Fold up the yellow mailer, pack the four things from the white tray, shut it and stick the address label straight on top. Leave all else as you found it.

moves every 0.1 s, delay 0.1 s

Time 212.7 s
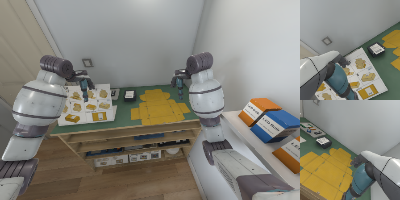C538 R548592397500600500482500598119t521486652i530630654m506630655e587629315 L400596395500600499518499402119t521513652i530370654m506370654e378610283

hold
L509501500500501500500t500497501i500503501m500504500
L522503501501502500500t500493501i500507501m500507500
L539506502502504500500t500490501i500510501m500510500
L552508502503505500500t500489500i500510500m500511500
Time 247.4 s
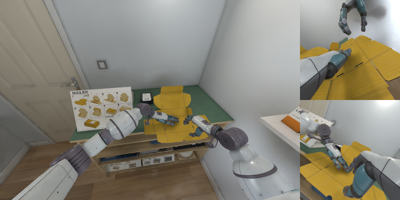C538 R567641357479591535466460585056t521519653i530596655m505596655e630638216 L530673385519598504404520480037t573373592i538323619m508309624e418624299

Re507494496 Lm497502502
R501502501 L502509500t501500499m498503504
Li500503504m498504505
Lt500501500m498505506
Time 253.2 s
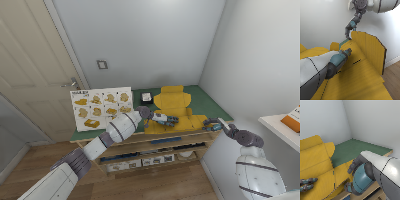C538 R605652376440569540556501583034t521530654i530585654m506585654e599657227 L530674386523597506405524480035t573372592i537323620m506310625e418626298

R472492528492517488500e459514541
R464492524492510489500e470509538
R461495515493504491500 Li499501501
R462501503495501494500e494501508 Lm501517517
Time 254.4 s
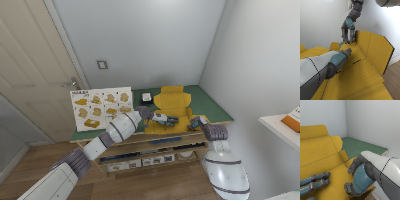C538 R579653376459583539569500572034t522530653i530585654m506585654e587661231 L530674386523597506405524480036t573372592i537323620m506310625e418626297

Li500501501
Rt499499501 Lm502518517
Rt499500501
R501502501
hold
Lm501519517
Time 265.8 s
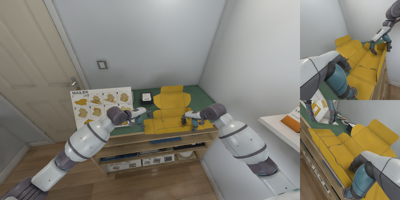C538 R575655374504600494449507586066t521514653i530601655m506601654e637631259 L497645376540591509458527414064t521484653i530400655m506400654e388632268

L508499512495476490500t500497500m500504500
Rt500501500 L507500511495477490500t500499500i500501500m500501500
Rt500499500i500501500 L506499511495477490500t501493500i500505500m500502500
Rt500503500i500498500m500499500 L505500511495477489500t500499500i500501500
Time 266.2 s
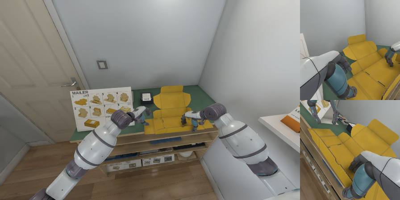C538 R575655374504600494450507586067t521514654i530601654m506601654e637631259 L499644381549585517492524403057t521481653i530404655m506402654e403644262

Rt500507499i500495500m500498500 L505500511495476489500t500496500i500503500m500502500
L505501510495476490500t500502500i500498500e548524487
Rm500498500 L505501509495476490500e548520490
Rt500502500i500495500m500498500 L505501510495477490500t500502500e537513496
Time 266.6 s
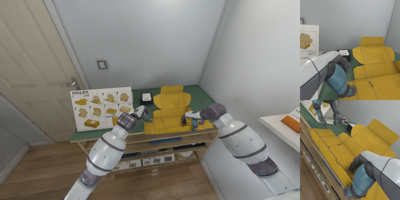C538 R575655374504600494450507586061t521518653i530601654m506599654e637631259 L501643386555579528527514405055t522480653i530405655m506404654e421653257

Rt500501500i500496500 L505503510495477491500m500499500e524505503
L503504512495479492500e512498510
Rt500499500i500497500 L502507517496483493500e507495516
L502510525497487494500e501491522
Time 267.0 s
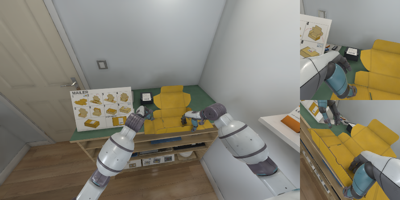C538 R575656374504600494450507586061t521517653i530600654m506598654e637631259 L503645391555574538554503416056t521480653i530404655m506403654e428654260

R501505499 L502515532498492497500e491485530
Rm500501500 L503516535e483479534
L505517530500499500500e487481529
L507514522e497489518
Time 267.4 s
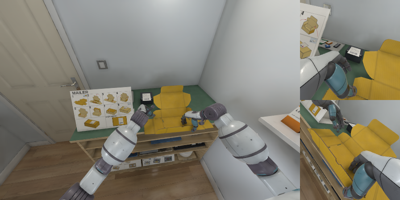C538 R576655374504600494449507586062t522516653i530600654m506598654e637631259 L504651404555573541560500420056t521480653i530404655m506403654e424647272

L506509510
Ri500498500
L500500500
hold
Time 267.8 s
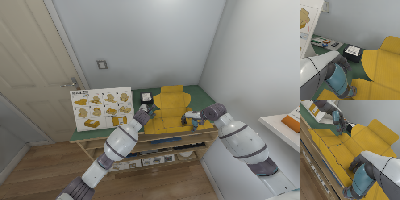C538 R575655374504600494449507586063t522516653i530601654m506599654e637631259 L505653407555573541560500420056t521480653i530404655m506403654e424646274

hold
hold
L501501501
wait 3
L512503501
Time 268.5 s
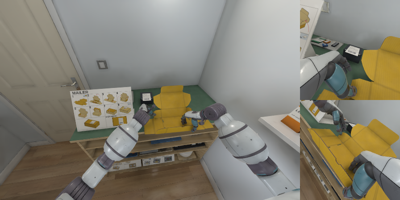C538 R575656374504600494449507586063t522516653i530601654m506599654e637631259 L505653407555573541560500420056t521480653i530404655m506403654e425646274

L524505502499501500500
L534505498499503501500e519501507
L534502492500504501500e514501504
L524500479500504500500e504505493
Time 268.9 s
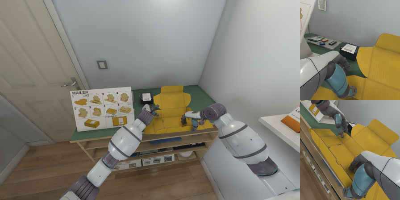C538 R575655374504600494449507586063t522516653i530601654m506599654e637631259 L515654406555573539558500419056t521480653i530404655m506403654e431646276

L510498467500504500500e493508483
L503497460500504500500e486509477
L504497460500505500500e485508479
L510492467500512499500e479500490
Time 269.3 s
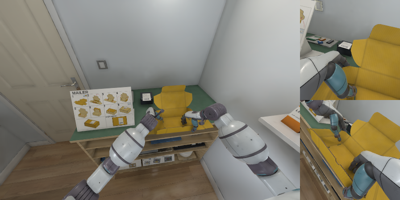C538 R576656374504600494449507586062t522516653i530600654m506599654e637631259 L520653393557573537554500416057t521480653i530403655m506403654e427650269

L517488474499520500500i500502500e472491504
L523485485500523500500e475483518
L528489494500523500500
L531497503499521500500i501504499
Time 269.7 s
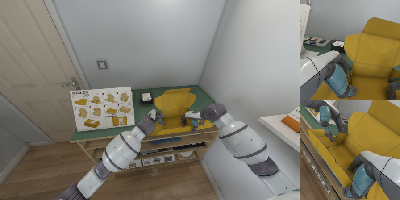C538 R576655374504600493449508586062t522516653i530598654m506598654e637631259 L527648383564573522531501405057t521480653i529403655m506403654e419645273

L530504510499517499500
L526512516499510499500
L520516519
L512512514i500499500
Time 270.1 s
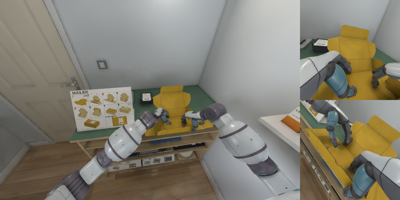C538 R576655374504600493449508586062t522516653i530598654m506598654e637631259 L539650386568573508512500401055t521480653i530406654m506403654e422640282

Li500498500
L500501502i500498501
L500501501
hold
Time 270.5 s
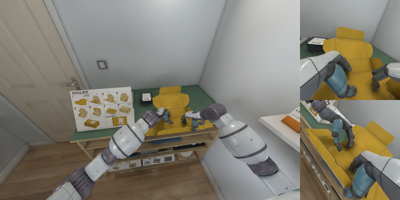C538 R576655374504600493449508586062t522516653i530598654m506598654e637631259 L541652388568573508512500401056t521480653i530404654m506404654e424640282

Lm500500501
hold
hold
hold
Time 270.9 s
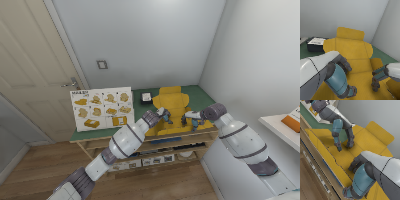C538 R576655374504600493449508586062t522516653i530598654m506598654e637631259 L541652388568573508512500401056t521480653i530404655m506404655e424640282

L493495487500498500500t500497500i500504500m500504500e491503491
L484489473500495500500t500493500i500507500m500507500e485508480
L476488468500493500500t500490500e483512472
L474491474500492500500t500496500i500506500m500506500e485511473
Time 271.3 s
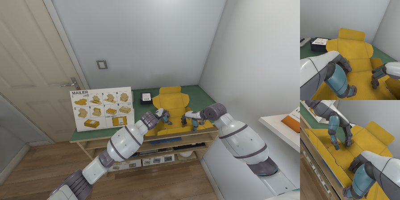C538 R575656374504600493449507586062t522516653i530598654m506598654e637631259 L537650382567573511516500401047t522476653i530409655m506409655e419643275

L474497484500493500500t500497500i500505500m500505500e484507479
L475501492499495500500t500497500e483503484
L469505495499496500500t500501500i500501500m500501500e480501483
L463505495500495500500t500496499i500504499m500502499e476500479
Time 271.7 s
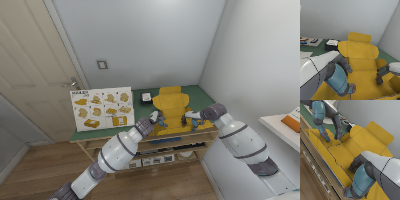C538 R575655374504600493449507586062t522516653i530598654m506598654e637631259 L526648375566573517525500403036t522471653i530414655m506415655e412645267

L458505492500493500500t500499500i500501500m500500499
L459506489500492500500i500501500m500501500
L463505486500491500500t500496500i500502500m500501500
L471505484500491500500t500499500i500499500m500499500e487505472
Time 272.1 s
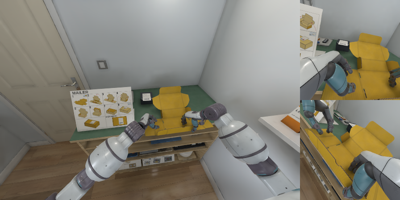C538 R576656374504600493449507586062t522516653i530598654m506598654e637631259 L509650372564573524535500406034t522470653i530416655m506415654e403647255

L485505478499491500500m500499500e497508473
L498506471499491500500e508513472
L506506466500491500500e515516469
L508506468500492501500e517515470
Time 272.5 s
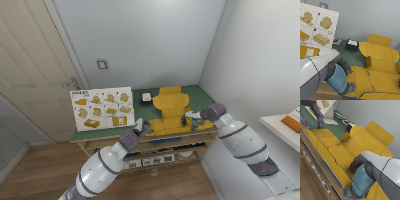C538 R576655374504600493449508586062t522516653i530598654m506598654e637631259 L503652362561573532546500411034t522469653i530415655m506415654e404651243

L510505479500493501500e519512481
L512503491500495500500
L509503498499497500500
hold
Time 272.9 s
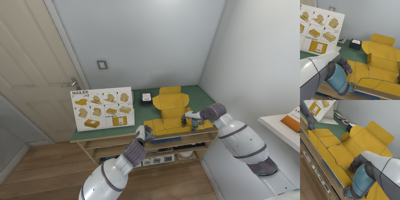C538 R575656374504600493449508586062t522516653i530598654m506599654e637631259 L507654355558573537554500416034t522469653i530415655m506415654e411655238

hold
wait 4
L500500500
hold
hold
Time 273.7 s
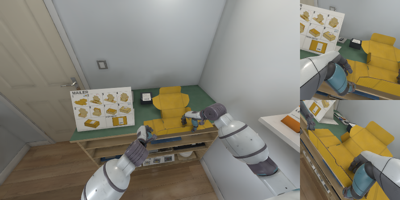C538 R575656374504600493449508586062t522516653i530598654m506599654e637631259 L507654354557573537554500416034t522469653i530415655m506415654e411655238

hold
L511500503501497500500
L520500506501494500500
L524501511500492500500
L519500516500491500500e535507512
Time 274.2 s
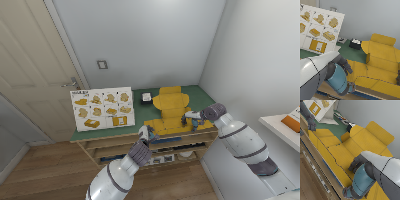C538 R576656374504600493449508586062t522516653i530598654m506599654e637631259 L512654356555573540559500419034t522469653i530415655m506415654e421658239

L510501517501489499500e530506509
L502501516502487498500
L498502514503486498500
L500500516502485499500
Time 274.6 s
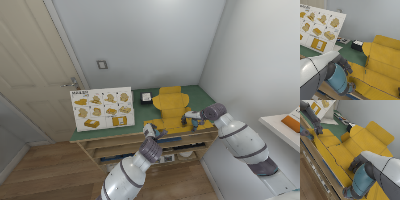C538 R576655374504600493449508586062t522516653i530598654m506598654e637631259 L515654362550571550571500429035t521470653i530415655m506415654e433660241

L508498521497483503500t500499500
Rt500499500i500502500m500502500 L516497527491482507500e562494537
L525495527489488508500e552487549
Rm500502500 L529496523490495507500t501499500e528481553
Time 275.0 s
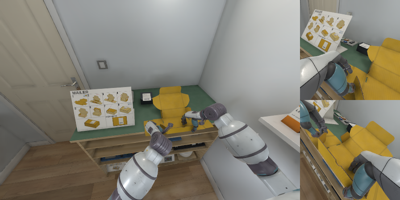C538 R576655374504600493449508586062t522516653i530599654m506599654e637631259 L518653372534576555585500447034t520470653i530415655m506415654e453659253

Rt500501500i500499500m500499500 L528498515493499505500e511482547
Ri500499501 L526498508496499502500t501500500e504484538
L526500499e502488528
L524500495t501501501e500490521
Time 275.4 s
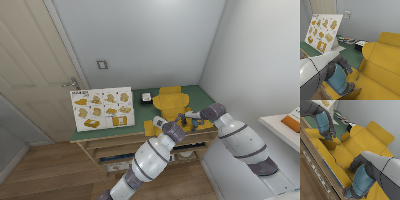C538 R576655374504600493449508586062t522516653i530598654m506599654e637631259 L529653376529582549586500449033t521468653i530415655m506415654e456653269

L515501495t501501501e500494512
L506500498
hold
Lt500501500
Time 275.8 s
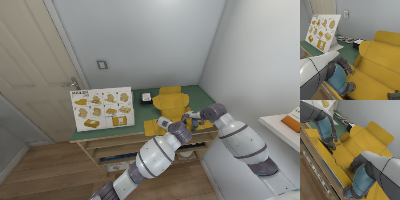C538 R576655374504600494449507586062t522516653i530598654m506598654e637631259 L534652375529582549586500449033t522468654i530415655m506415654e456651272

L501499501499501501500
L504492501497505502500e492491515
L507483502495511504500t499501499e484483529
L505472504495518505500e478480533
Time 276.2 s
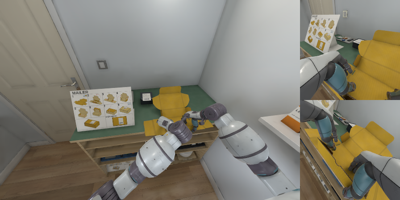C538 R575656374504600494449507586062t522516653i530598655m506598654e636631259 L535650375529584545584500445034t522469654i530415655m506415654e453648278

L501469505495524504500t499501499e474483526
L493472506499525497500e462491510
L484482505503524490500
L475495503508521482500
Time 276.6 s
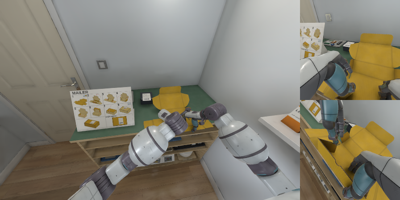C538 R575656374503600494449507586062t522516653i530598655m506598654e636631259 L535639376540586532563499422035t521470653i530415655m506415654e438644283

L470502502511518477500t500499501e437517450
L467506502513517474500e438515442
L468506502513517473500e439506447
L471506503513515475500e442497458
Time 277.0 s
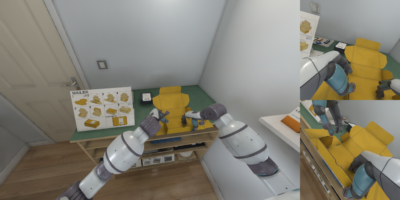C538 R576656374503600494449507586062t522516653i530598655m506598654e637631259 L525639377571565528540497408034t521469654i530415655m506415654e414648264

L475506503511512478500e452492471
L483504502507507486500e471493484
L492502501503503493500e488497492
hold
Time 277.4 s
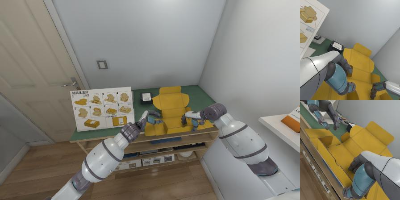C538 R576655374504600494449507586062t522516653i530598655m506598654e637631259 L517639377588542524526500403034t521469654i530415655m506415654e401645256

hold
hold
hold
Lt500503500i500496500m500499500
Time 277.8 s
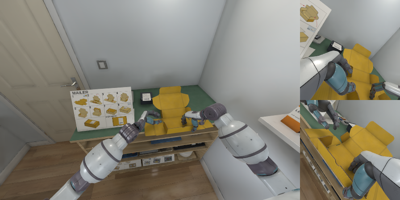C538 R576656374504600494449507586062t522516653i530598655m506598654e637631259 L517639377588541524526500403034t521469654i530415655m506415654e401645256

Lt500520502i500476499m500487501
Lt498542498i500449491m499463497
Lt498561484i500442482m500444487
Lt500553478i500455480m500443478
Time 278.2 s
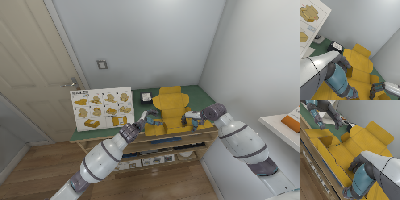C538 R575656374504600494449507586062t522516653i530598655m506598654e637631259 L517639377588541524526500403117t520510652i530367647m505378651e401646256

Lt500532481
Lt501514487i500488491
Lt501505494m500493495
hold
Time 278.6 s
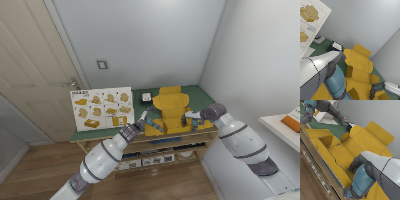C538 R576656374504600494449507586062t522516653i530598655m506598654e637631259 L517639377588541524526500403119t521544631i530342631m506342633e401646256

hold
L499506507500501500500t500496502i500503503m500504504
L497513515499502500500t500495504i500504505m500505505
L494521523499503500500t500495504m500505505
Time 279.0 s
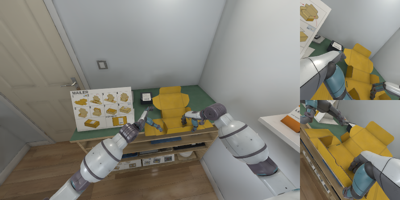C538 R575656374504600494449507586062t522516653i530598655m506598654e637631259 L517642380589541522524500403119t521541632i530343633m506343635e400644258

L493524528500504500500t501496504i500504504m500504503
L496526528500505500500t500496502i500503501m500502500
L502524527500506500500t501500500i500502501m500501501
L514521522500510500500t500500499
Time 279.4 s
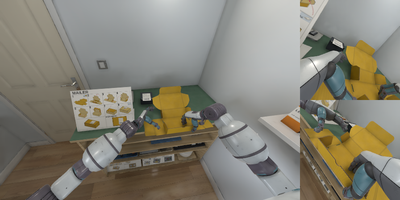C538 R576655374504600494449507586062t522516653i530598655m506598654e637631259 L516652390590540516517500402119t521537635i530347636m506346637e397637269

L523517516499513500500t500497502i500503502m500502501
L521510511499512501500t500500501i500499500m500500501e494459549
L516505507500510501500t500500501i499500500m500501500e497465538
L515503503500509500500t500496502i500503501m500502501e498465535
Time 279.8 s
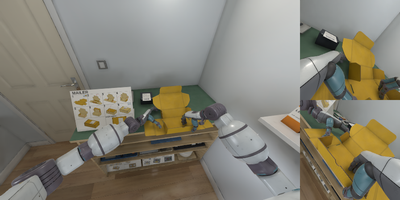C538 R575655374504600494449507586062t522516653i530598654m506598654e637631259 L524656394591540501501500400119t522537636i530347637m506347638e394621287

L515501503500508500500t500501500i500500501m500499500e498454541
L512502499500506501500i501499500m500499500e498465529
L508500489
L506500477499501501500i501499500
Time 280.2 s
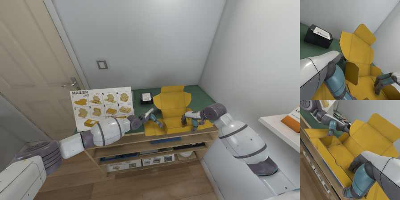C538 R575656374504600493449507586061t522516653i530597654m506598654e636631258 L528657392591540494493500400119t522537637i530347637m506347638e393611296

L506497470
L507495468500498500500
L509497471501497500500
L509498477500495500500
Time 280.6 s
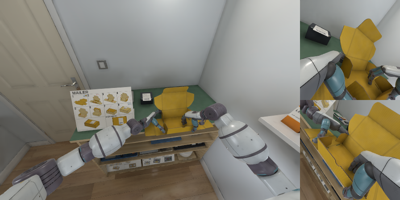C538 R576655374504600494449507586062t522516653i530598654m506598654e637631259 L531655380591541496495499400119t522537637i530345637m506347638e396629280

L511497486500492499500i500502501
L512499492500489499500
L509501496501491500500i501503501
hold
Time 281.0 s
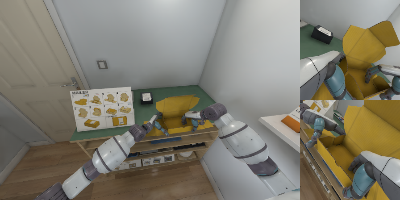C538 R576655374503600494449507586061t522516653i530598655m506598654e637631259 L534655377591541507508499400119t522537637i530346637m506347638e407645265

hold
Li501502501
hold
Lt500500501i501500500
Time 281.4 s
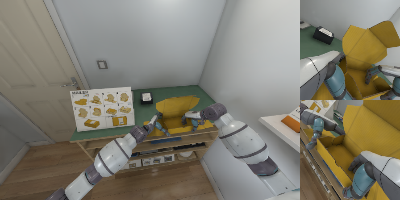C538 R576655374504600493449508586061t522516653i530597654m506598654e637631259 L535655377591541508509500400119t522537637i530347637m506347638e409646264

Lt500496504i500499500m500504504
Lt500492506i500499500m500507507
Lt500489507m500510508
Lt500490506
Rt500499500i500504500m500503500 Lm500500498
